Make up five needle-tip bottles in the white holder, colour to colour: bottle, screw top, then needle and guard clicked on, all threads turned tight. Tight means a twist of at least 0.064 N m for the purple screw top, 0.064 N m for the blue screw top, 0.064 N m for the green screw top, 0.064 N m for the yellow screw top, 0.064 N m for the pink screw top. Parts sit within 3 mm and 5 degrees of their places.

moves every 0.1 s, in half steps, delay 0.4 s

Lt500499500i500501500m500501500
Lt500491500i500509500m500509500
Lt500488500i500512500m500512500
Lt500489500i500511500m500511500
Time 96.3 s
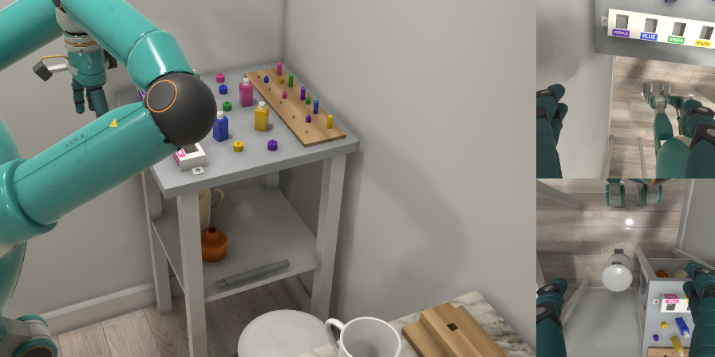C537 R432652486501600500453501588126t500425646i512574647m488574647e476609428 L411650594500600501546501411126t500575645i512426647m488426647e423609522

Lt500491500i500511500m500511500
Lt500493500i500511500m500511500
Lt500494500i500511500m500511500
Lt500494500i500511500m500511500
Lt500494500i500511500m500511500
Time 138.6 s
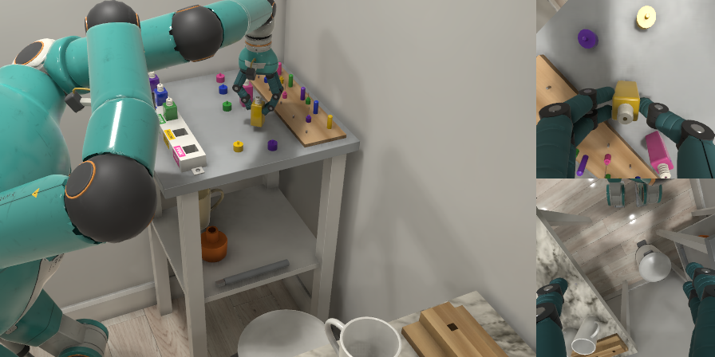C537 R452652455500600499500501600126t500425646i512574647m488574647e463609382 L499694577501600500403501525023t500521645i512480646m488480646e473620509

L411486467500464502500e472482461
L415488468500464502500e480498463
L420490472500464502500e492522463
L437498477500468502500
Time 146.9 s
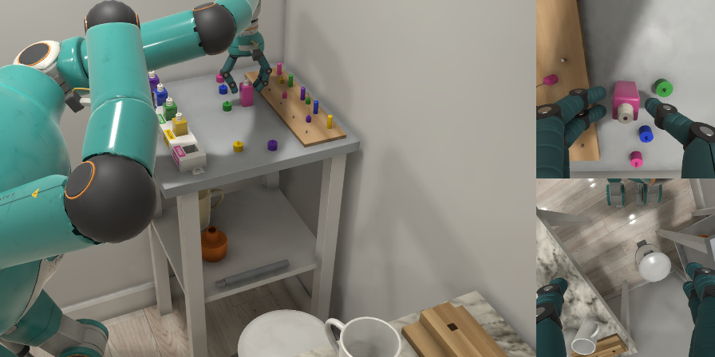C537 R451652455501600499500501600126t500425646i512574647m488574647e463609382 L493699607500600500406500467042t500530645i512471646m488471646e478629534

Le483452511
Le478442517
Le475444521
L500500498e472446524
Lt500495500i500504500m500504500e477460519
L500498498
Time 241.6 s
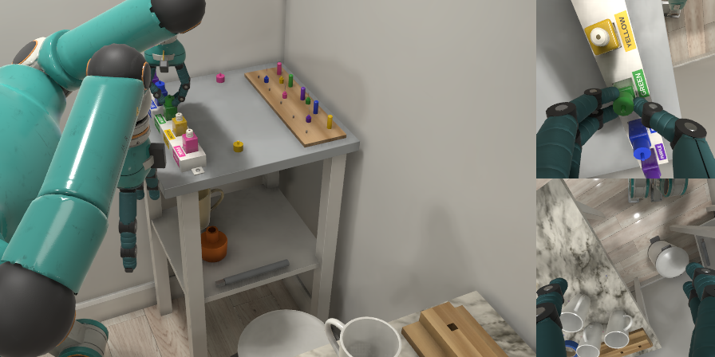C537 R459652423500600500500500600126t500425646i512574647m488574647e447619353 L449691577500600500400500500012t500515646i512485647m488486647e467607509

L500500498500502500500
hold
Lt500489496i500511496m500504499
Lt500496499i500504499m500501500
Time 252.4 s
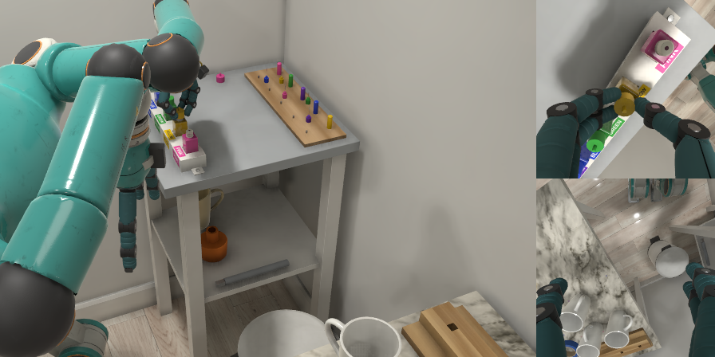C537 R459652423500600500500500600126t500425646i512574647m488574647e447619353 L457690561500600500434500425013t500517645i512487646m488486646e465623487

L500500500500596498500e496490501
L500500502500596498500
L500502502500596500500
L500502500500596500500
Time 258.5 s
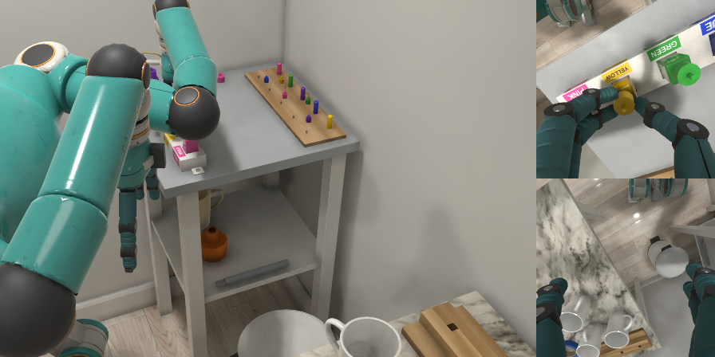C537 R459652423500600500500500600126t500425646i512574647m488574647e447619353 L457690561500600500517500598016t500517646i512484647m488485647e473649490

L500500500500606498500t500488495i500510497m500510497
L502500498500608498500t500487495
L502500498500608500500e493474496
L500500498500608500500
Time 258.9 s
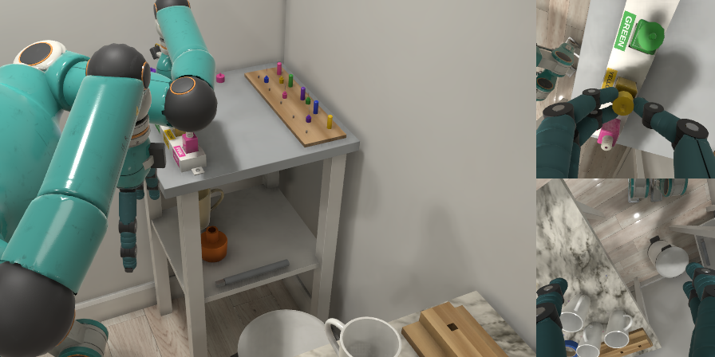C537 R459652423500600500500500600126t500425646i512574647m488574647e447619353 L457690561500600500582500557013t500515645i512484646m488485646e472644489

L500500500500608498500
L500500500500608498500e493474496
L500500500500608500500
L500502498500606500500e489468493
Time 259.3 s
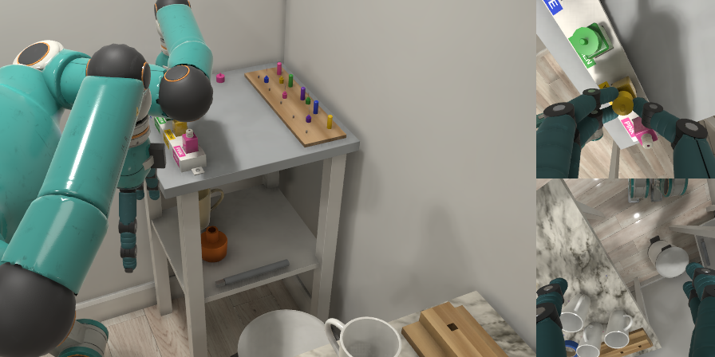C537 R459652423500600500500500600126t500425646i512574647m488574647e447619353 L457690561500600500598500479013t500515645i512484646m488486646e470638488

L500502498500606500500
L500500500500608498500
L500500500500608498500t500490496m500509497
L498502500500608500500t500488495m500510496e490472500
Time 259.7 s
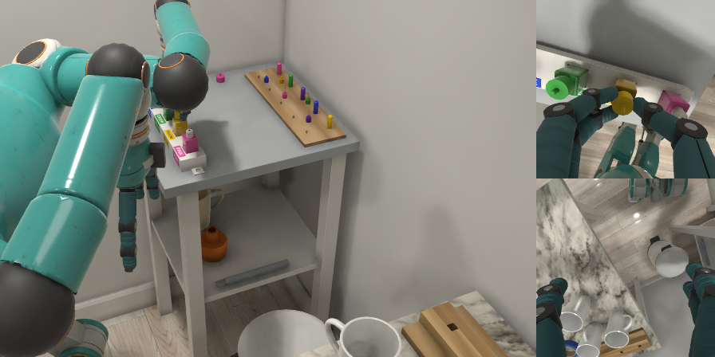C537 R459652423500600500500500600126t500425646i512574647m488574647e447619353 L457690561500600500551500414013t500515645i512484646m488486646e469632487

L500502500500608500500
L500500500500608500500t500489496m500509497e487466503
L500500500500608498500t500488495m500510496
L500500500500608498500
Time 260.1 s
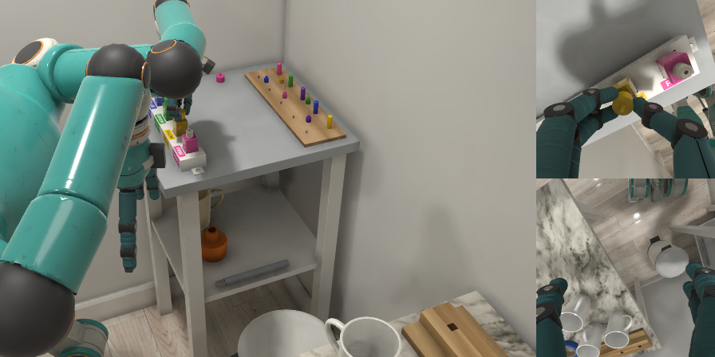C537 R459652423500600500500500600126t500425646i512574647m488574647e447619353 L457690561500600500473500404013t500515645i512484646m488486646e467626487

L500502500500606500500i500510496e487466505
L500502500500606500500e493480505
L500500500500608500500e498494502
L500502502500608500500e500496502
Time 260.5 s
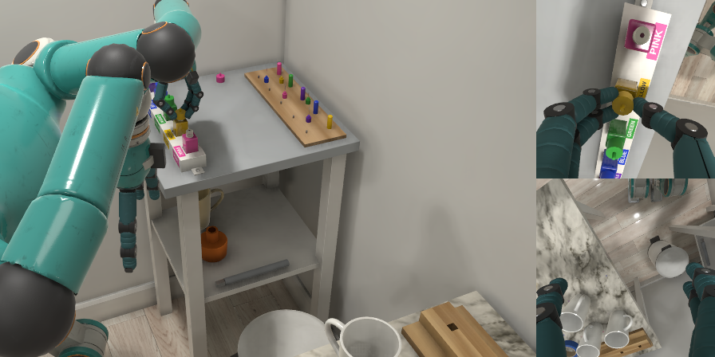C537 R459652423500600500500500600126t500425646i512574647m488574647e447619353 L457690561500600500411500455013t500515645i512484646m488486646e464619488

L500500502500608500500e502502500
L500500500500608500500
L500502500500600498500
L500500500500562498500
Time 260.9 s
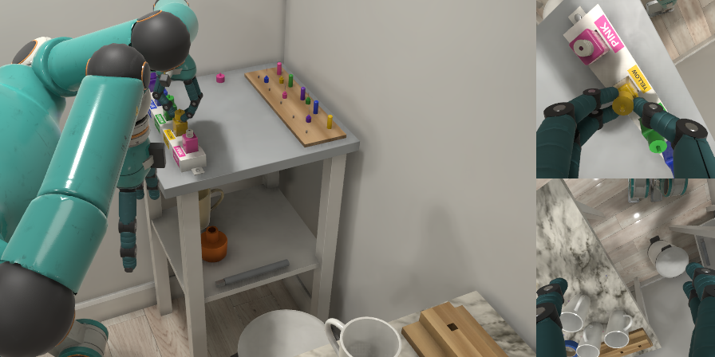C537 R459652423500600500500500600126t500425646i512574647m488574647e447619353 L457690561500600500406500534012t500515645i512484646m488486646e462614488

L500500500500522500500t500490496i500509497m500508497
Lt500492497i500507498m500506498
hold
Lt500494498i500505498m500505499
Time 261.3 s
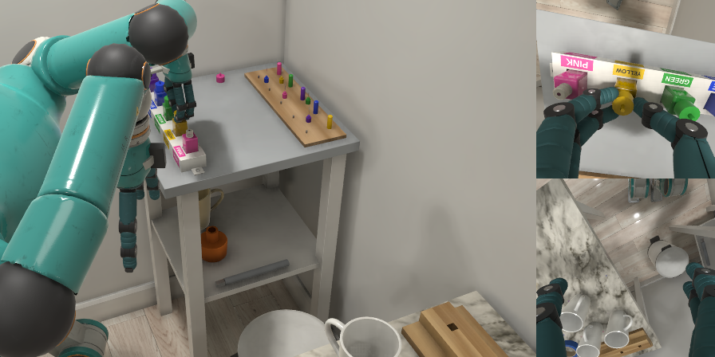C537 R459652423500600500500500600126t500425646i512574647m488574647e447619353 L457691561501600500454500589012t500515645i512484646m488486646e461612489

Lt500498499i500502499m500502499
L500500500500498500500t500501500i500499500m500499500
L500500500500496500500t500502500i500498500m500498500
L500500500500494500500t500503500i500497500m500497500
L500500500500482500500t500504500i500496500m500496500
L500500500500464500500
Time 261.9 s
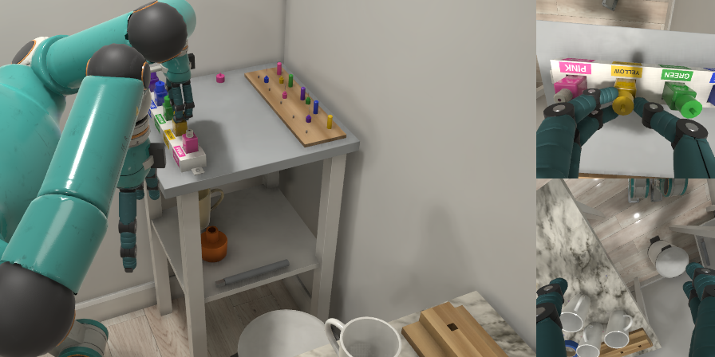C537 R459652423500600500500500600126t500425646i512574647m488574647e447619353 L457691561500600500458500591014t500516645i512484646m488486647e461611490

L500500500500436500500i500499500
L500500498500412500500m500498500
L500500498500400500500t500501500i500499500m500498500
L500500500500398500500
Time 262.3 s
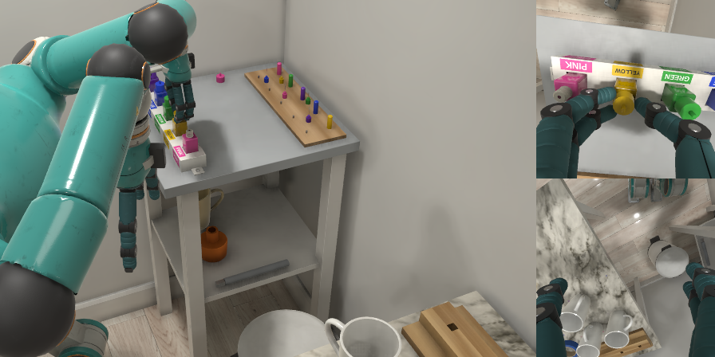C537 R459652423500600500500500600126t500425646i512574647m488574647e447619353 L457691561500600500451500587020t500519645i512481646m488483646e461612489

L500500500500398500500t500501500e509524498
L500502500498398500500m500499500
L500500500498398500500t500501500
L500500498500396502500
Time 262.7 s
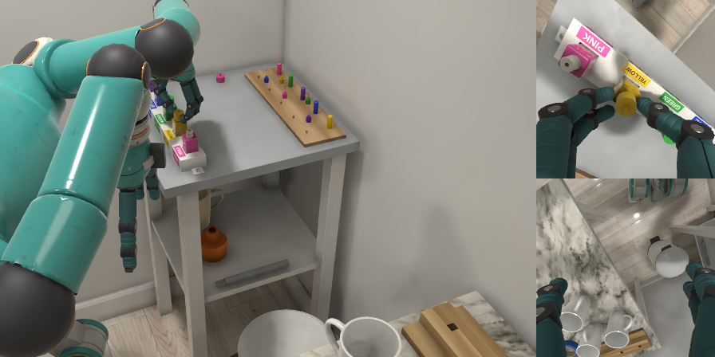C537 R459652423500600500500500600126t500425646i512574647m488574647e447619353 L457690561500600500410500544024t500521645i512480646m488480647e464618488

L502500498500396502500
L502500500500398500500
L500500500500398500500e507524504
L500500500500398500500
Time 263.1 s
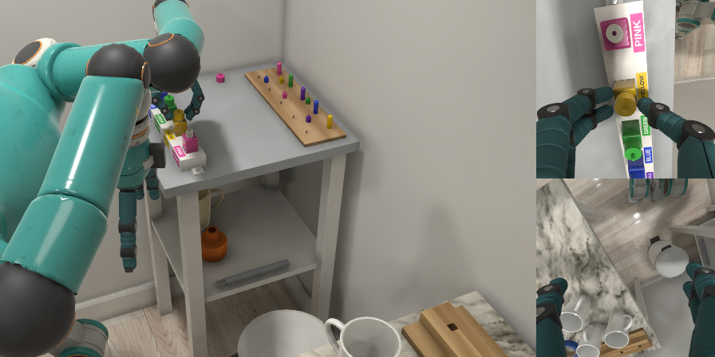C537 R459652423500600500500500600126t500425646i512574647m488574647e447619353 L457691561500600500409500459026t500522645i512479646m488479647e467626487

L500500500500398500500
L502500502500398500500e507520504
L502502502500398500500
L500500500500396500500
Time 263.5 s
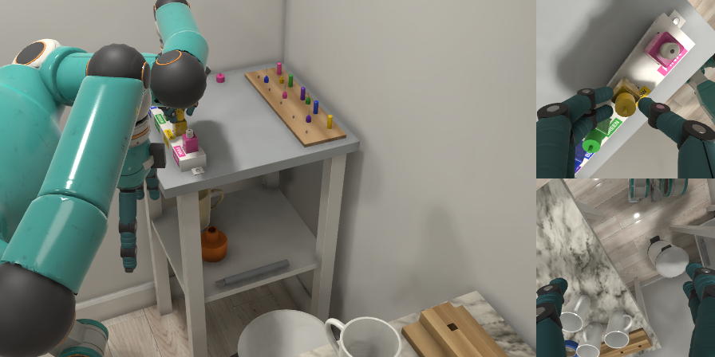C537 R459652423500600500500500600126t500425646i512574647m488574647e447619353 L457691561500600500456500410027t500523645i512479646m488479647e468631487

L500500500500396502500
L500500502500398500500e506522508
L500500502500398500500
L500500500500398500500
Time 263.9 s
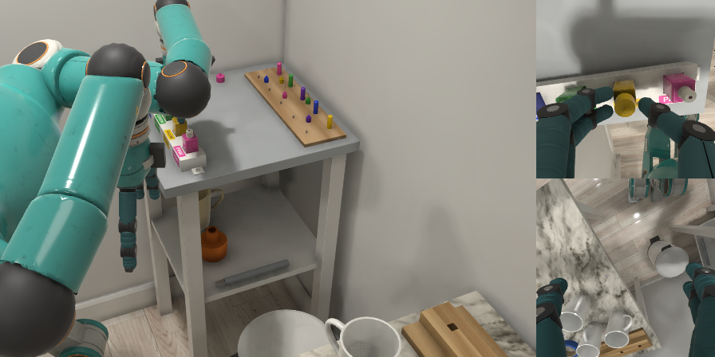C537 R459652423500600500500500600126t500425646i512574647m488574647e447619353 L457691561500600500531500405027t500523645i512479646m488479647e470637487

L500500502500398500500e505520505
L500500502500398500500
L500500500500398500500e500500502
L500502500500398500500e498490502
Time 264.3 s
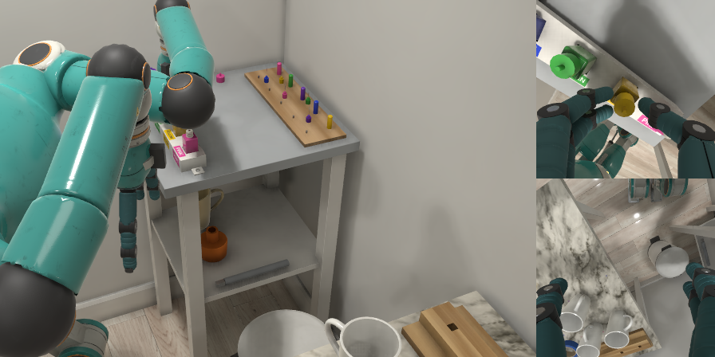C537 R459652423500600500500500600126t500425646i512574647m488574647e447619353 L457691561500600500589500455027t500523645i512479646m488479647e471642488

L498500500500396500500
L498500500500396500500e501508504
L500500500498398500500e498484498
L500500500498406502500
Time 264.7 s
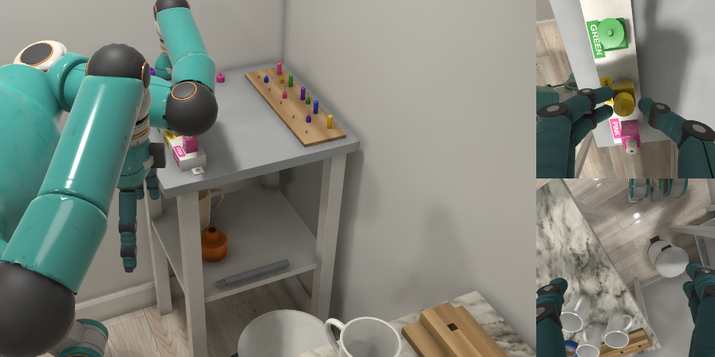C537 R459652423500600500500500600126t500425646i512574647m488574647e447619353 L457691561500600500595500531027t500523645i512479646m488479647e472645489

L500500500500442502500
L500500502500478500500
hold
hold
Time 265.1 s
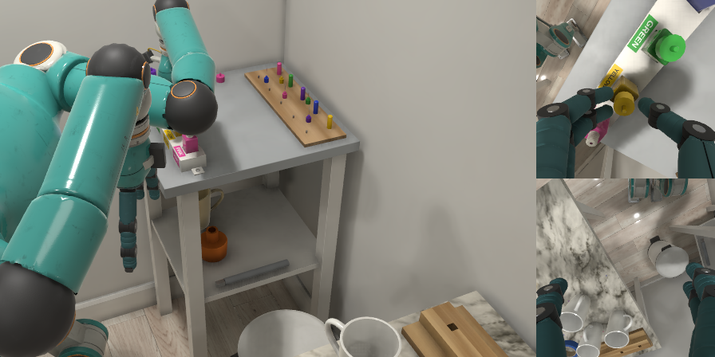C537 R460652423500600500500500600126t500425646i512574647m488574647e447619353 L457691561501600500546500589027t500523645i512479646m488479647e472644489

L500500500500502500500t500496500i500504500m500504500
Lm500505500
L500500500500504500500t500496500i500504500m500505500
L500500500500508500500t500496500i500505500m500505500
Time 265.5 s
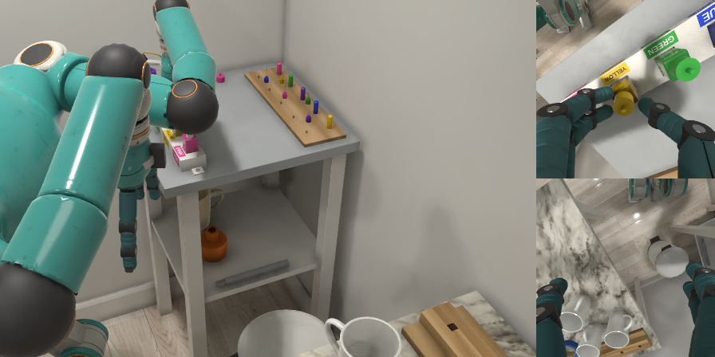C537 R459652423500600500500500600126t500425646i512574647m488574647e447619353 L457691561500600500520500598027t500523645i512479646m488479647e472645490

L500500500500514500500t500496500m500505500
L500500500502528500500t500496500i500504500m500505500e495490493
L500500500502560500500t500499500i500501500m500501500
L500502498500592500500t500494498i500504498m500505498
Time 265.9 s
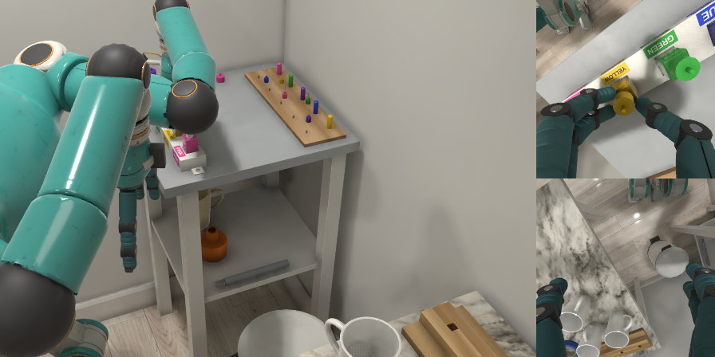C537 R459652423500600500500500600126t500425646i512574647m488574647e447619353 L457691561500600500522500598020t500519645i512482646m488483647e472645490

L502502500500604500500t500489495i500508496m500508496e495476497
L502500500500606500500t500486494i500510496m500511496
L500500500500608500500m500510496
L500500498500608500500i500510497m500511496e493472496
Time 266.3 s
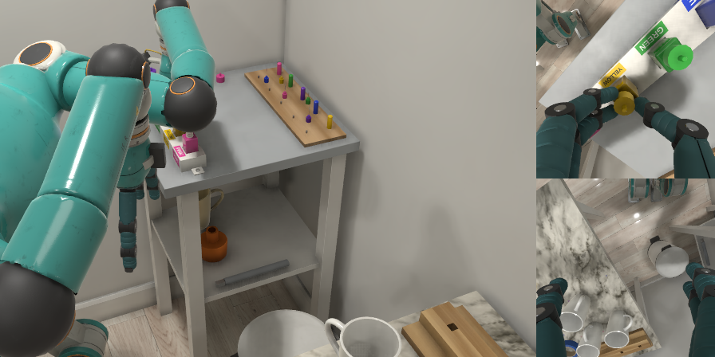C537 R459652423500600500500500600126t500425646i512574647m488574647e447619353 L457690561500600500546500589016t500517646i512484647m488485647e472643489

L502500498500608500500
L502500500500608498500
L500500500500606498500e492472500
L500500498500606500500
